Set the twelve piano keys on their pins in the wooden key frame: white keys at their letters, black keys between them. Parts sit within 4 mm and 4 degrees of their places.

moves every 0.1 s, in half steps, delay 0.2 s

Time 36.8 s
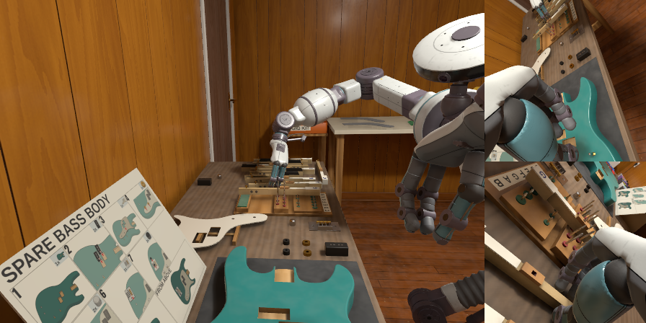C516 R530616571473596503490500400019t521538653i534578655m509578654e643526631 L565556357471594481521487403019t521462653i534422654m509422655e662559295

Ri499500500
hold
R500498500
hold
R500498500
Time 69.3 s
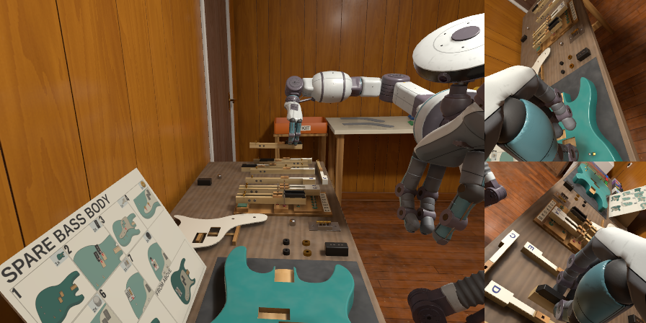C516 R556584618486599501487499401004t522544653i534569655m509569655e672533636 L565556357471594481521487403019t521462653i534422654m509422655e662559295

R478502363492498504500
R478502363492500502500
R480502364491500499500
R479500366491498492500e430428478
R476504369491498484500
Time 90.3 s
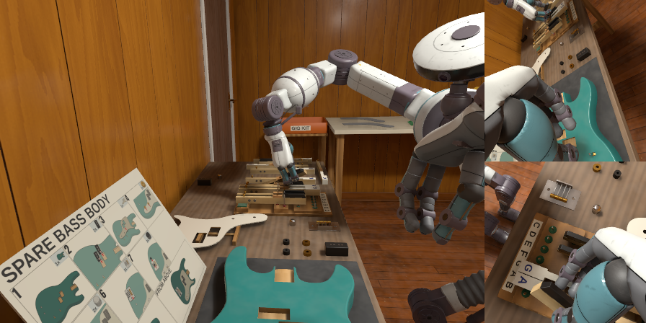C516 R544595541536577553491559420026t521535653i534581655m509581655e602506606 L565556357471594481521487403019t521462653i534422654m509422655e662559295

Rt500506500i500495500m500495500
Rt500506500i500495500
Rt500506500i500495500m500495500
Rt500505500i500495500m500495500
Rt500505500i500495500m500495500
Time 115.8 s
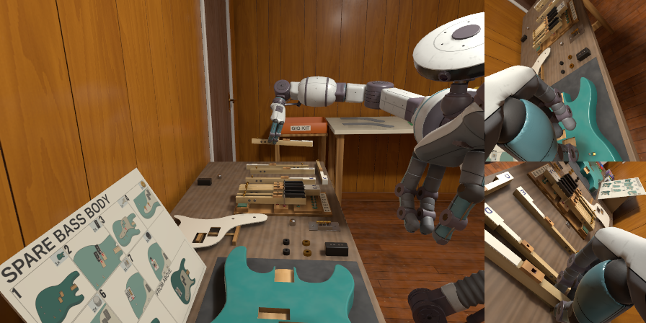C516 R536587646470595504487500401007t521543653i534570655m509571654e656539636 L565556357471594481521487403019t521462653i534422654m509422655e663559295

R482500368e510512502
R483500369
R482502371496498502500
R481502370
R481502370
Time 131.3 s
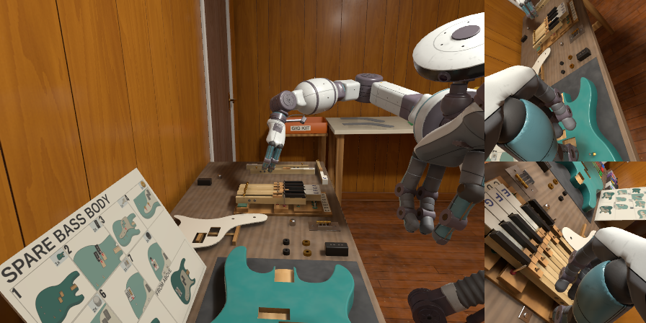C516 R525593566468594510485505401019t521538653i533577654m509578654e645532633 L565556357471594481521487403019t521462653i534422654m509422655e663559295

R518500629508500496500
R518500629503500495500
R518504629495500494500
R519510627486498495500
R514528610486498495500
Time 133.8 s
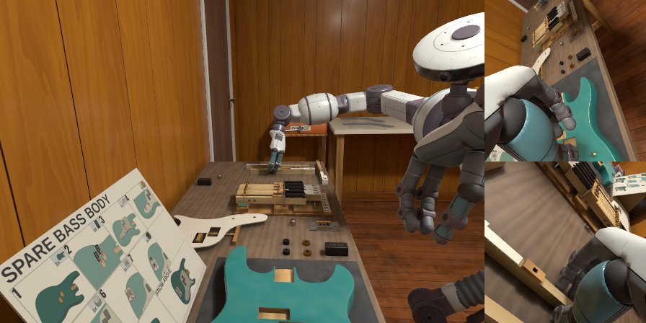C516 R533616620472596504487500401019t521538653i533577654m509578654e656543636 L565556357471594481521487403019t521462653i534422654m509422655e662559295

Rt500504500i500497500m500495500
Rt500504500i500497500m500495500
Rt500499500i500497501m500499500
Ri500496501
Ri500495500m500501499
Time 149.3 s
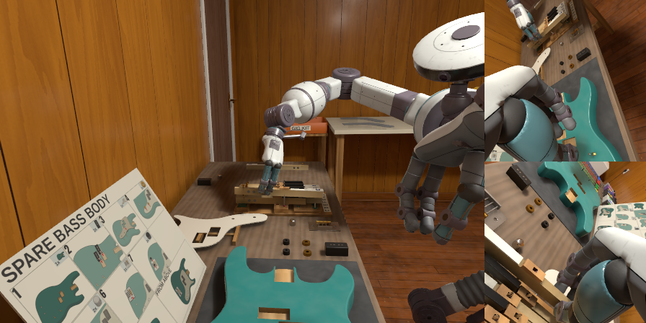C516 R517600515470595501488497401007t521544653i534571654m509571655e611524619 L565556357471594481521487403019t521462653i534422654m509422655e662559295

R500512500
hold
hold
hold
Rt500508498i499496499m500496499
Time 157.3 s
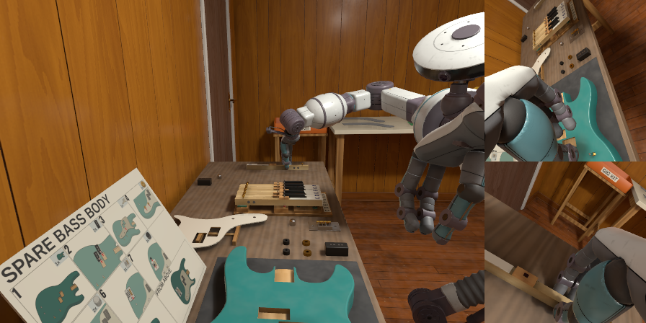C516 R552615633500600500515500599007t522543653i534571655m509571654e656539636 L565556357471594481521487403019t521462653i534422654m509422655e663559295

R499420494500496500500i498492497m500492496e510490500
R496396488500490500500e514488500
R492396473501476503500
R485410455500454507500
R481440440500436510500
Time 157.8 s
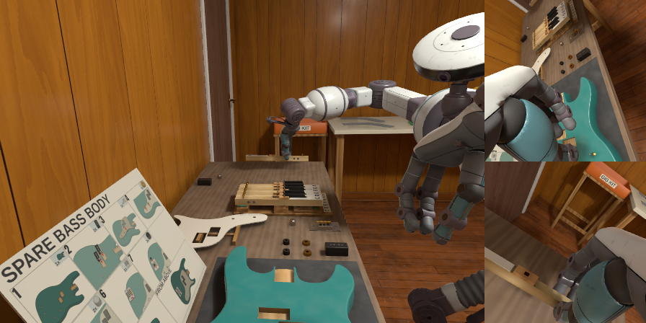C516 R551601632500600500512500599007t522543653i534571654m509570654e658538636 L565556357471594481521487403019t521462653i534422654m509422655e662559295

R480464435498428513500
R478484434498428513500
R476494437496426512500
R474500439501426503500
R475502441507428493500
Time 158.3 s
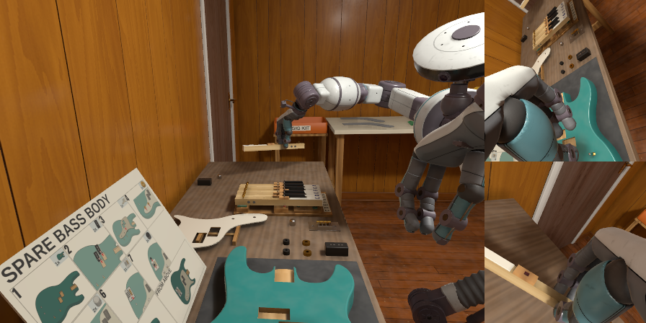C516 R545586616492600497455499589007t522543653i534571654m509570654e670541637 L565556357471594481521487403019t521462653i534422654m509422655e662559295

R476502440515428486500
R476502440519428486500e472490498
R478502441522430489500
R479504442523430492500
R479500442518428495500
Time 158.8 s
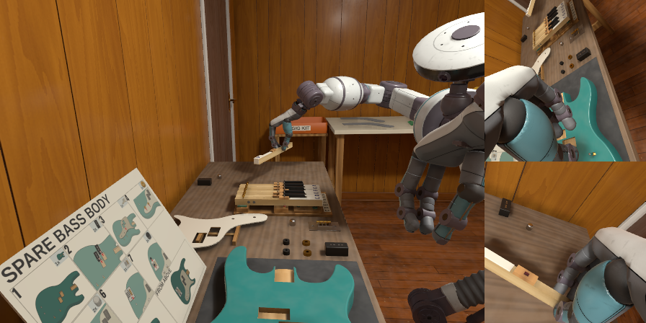C516 R540586603501600504413499550007t522543653i534571654m509570654e668539637 L565556357471594481521487403019t521462653i534422654m509422655e662559295

R481500443508426498500
R483502444502424501500
R483504444499424502500
R480502445497424501500
R478502444496424499500e468494497
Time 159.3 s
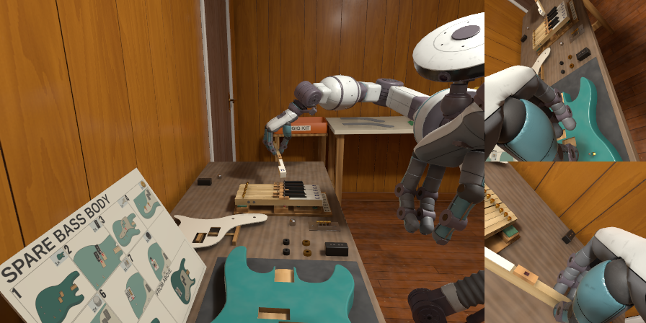C516 R535586588497598517401499488007t522543653i534571654m509570654e664537636 L565556357471594481521487403019t521462653i534422654m509422655e662559295

R477502442492426497500e450494495
R475504441490426493500
R472502439488426489500
R471504433487428486500
R469510430490430486500
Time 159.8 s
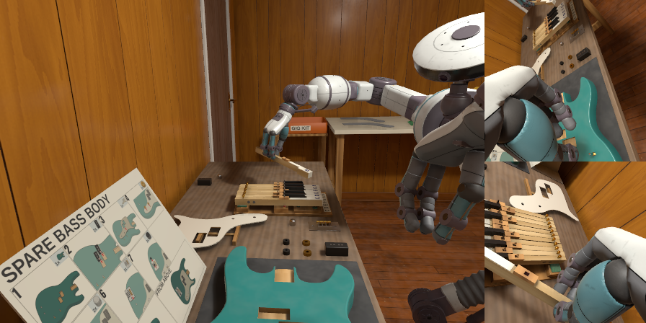C516 R529586572490599507434499425007t522543653i534571654m509570654e650533634 L565556358471594481521487403019t521462653i534422654m509422655e662559295

R466518426494434488500
R472532435497446491500
R481546453497466493500e427516476
R491542474499484497500
R498522492
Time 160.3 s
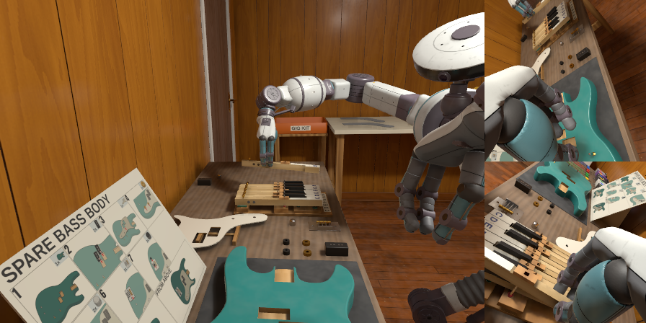C516 R522591555498600498484498401007t522543653i534571654m509570654e624531627 L565556357471594481521487403019t521462653i534422654m509422655e662559295

hold
hold
hold
R499502497497496501500
R499504497497494501500
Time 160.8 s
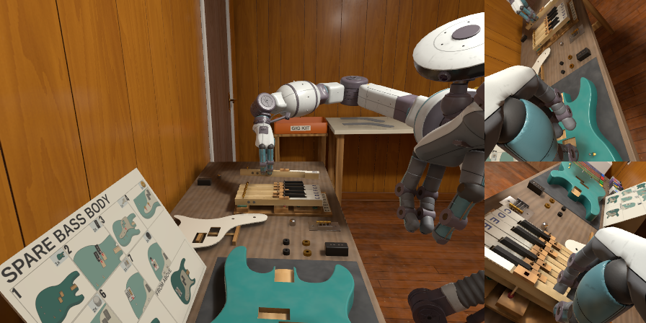C516 R521595553498600498487498401007t522543653i534571654m509570654e622532626 L565556357471594481521487403019t521462653i534422654m509422655e663559295

R499508497
R499510497
R500514500
R500518500
R500520500
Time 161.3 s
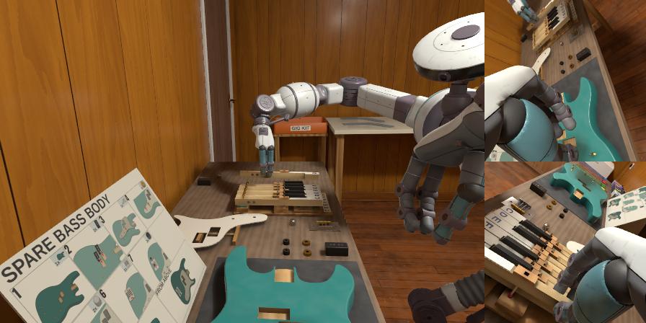C516 R521597552498600497490496401007t522543653i534571654m509570654e622533626 L565556357471594481521487403019t521462653i534422654m509422655e663559295

R500522500
R500522500
R500520500
R500512500
hold
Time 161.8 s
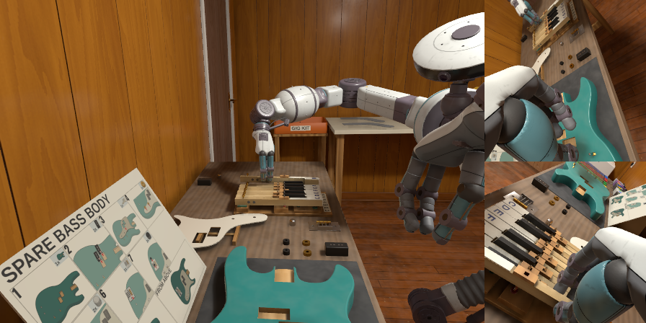C516 R521602552498600497490497401007t522543653i534571654m509570654e621535626 L565556357471594481521487403019t521462653i534422654m509422655e663559295

hold
hold
R501500498t501508498i499496499m499496499
Rt499500500i500499500m500499500
Rt500499500i500501500m500501500
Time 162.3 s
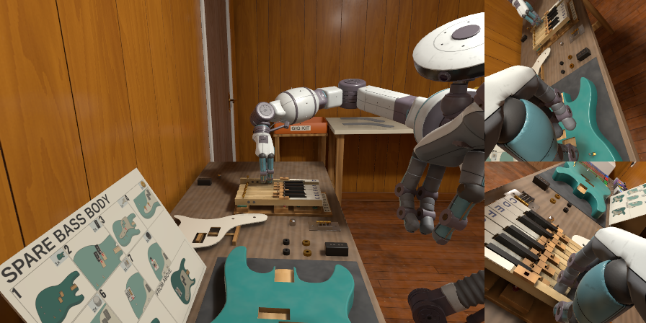C516 R521604552498600497490496401007t522543653i534571654m509570654e621535626 L565556357471594481521487403019t521462653i534422654m509422655e663559295

hold
Rt500500499i500501500m500501500
Ri500501500m500501500
Rt500497500i500505500m500505500
Rm500506500
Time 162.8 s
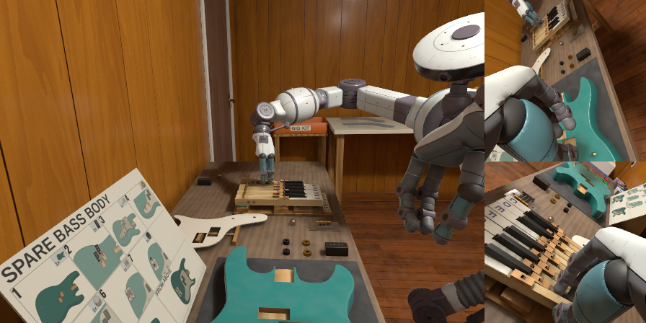C516 R521604552498600497490496401010t522542652i534572655m509572654e621535626 L565556357471594481521487403019t521462653i534422654m509422655e663559295

hold
hold
hold
hold
R500490500
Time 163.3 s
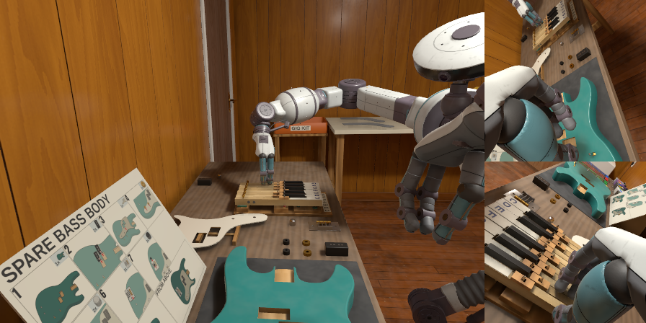C516 R521604552498600497490496401018t522539653i534577655m509578655e621535626 L565556357471594481521487403019t521462653i534422654m509422655e663559295

R500474500
R500470500
R500482500
hold
hold
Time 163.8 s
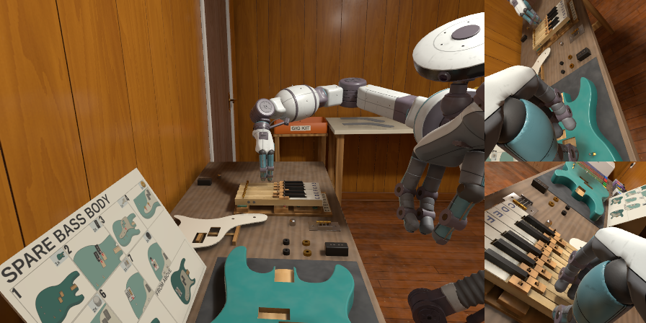C516 R521600552498600497490496401018t522539653i534577655m509578655e621534626 L565556357471594481521487403019t521462653i534422654m509422655e663559295

hold
hold
R502472501t500496501i500504500m500504500
R502440501t500492501i500508500m500507500
R503410499502498501500t500489500i500510500m500510500
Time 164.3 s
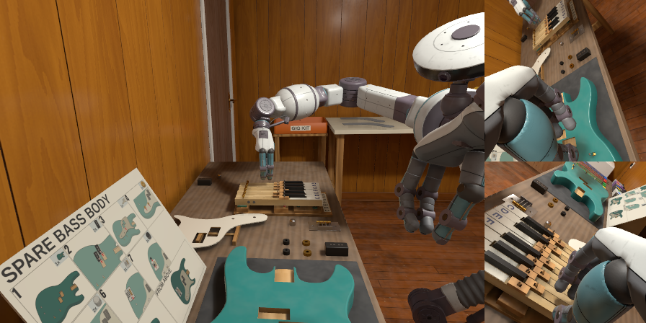C516 R521599552498600497490496401018t522539653i534577655m509578655e621533626 L565556357471594481521487403019t521462653i534422654m509422655e663559295

R509396497502498504500t500489500i500511500m500511500
R527386492505500511500t500490500i500509500m500509500
R548390490506502519500e557474515
R577414483508500527500t500497500
R600444479510500531500
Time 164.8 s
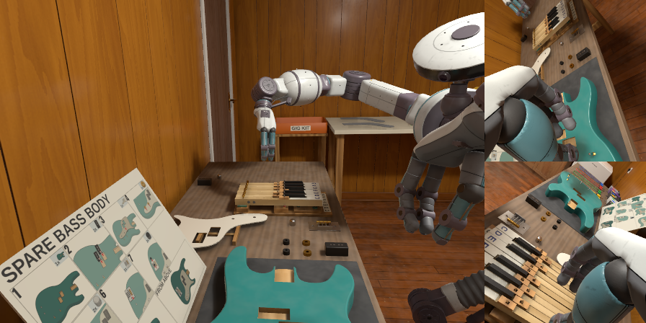C516 R523577551495600498491498400045t522525653i534591655m509591655e626525626 L565556357471594481521487403019t521462653i534422654m509422655e663559295

R604474477509500528500
R596492477507500522500
R579504481504500515500
R561504486503500509500
R535502492
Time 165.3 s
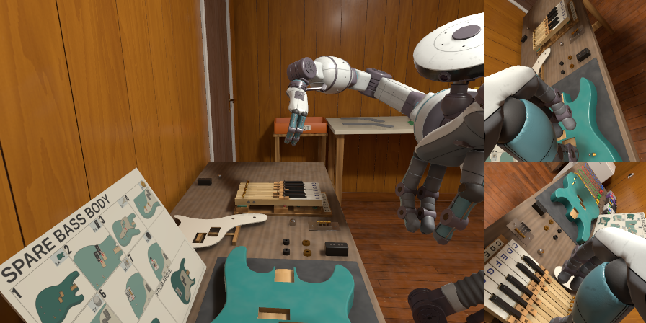C516 R547564546469595507490504401050t522523653i534593655m509594655e653528634 L565556357471594481521487403019t521462653i534422654m509422655e662559295

hold
R500502500
hold
hold
hold
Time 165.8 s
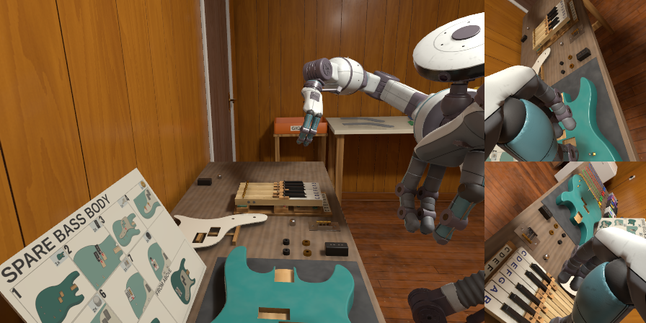C516 R553564545466594508490505401050t522523653i534593655m509594655e657529635 L565556357471594481521487403019t521462653i534422654m509422655e662559295

hold
hold
hold
hold
hold
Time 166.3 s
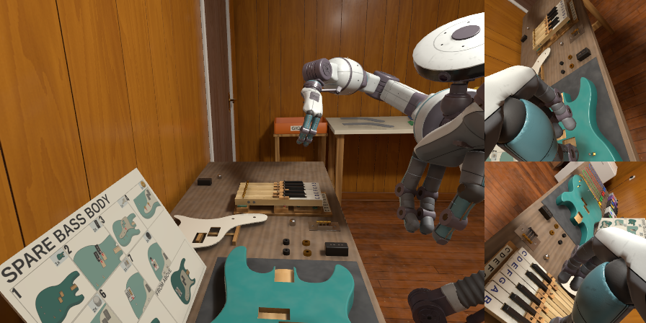C516 R553564545467594508490505401050t522523653i534593655m509594655e657529635 L565556357471594481521487403019t521462653i534422654m509422655e662559295

hold
hold
hold
hold
hold
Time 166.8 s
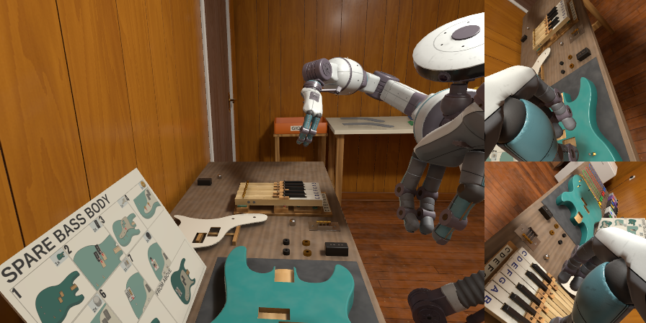C516 R553564545467594508490505401050t522523653i534593655m509594655e657529635 L565556357471594481521487403019t521462653i534422654m509422655e662559295

done
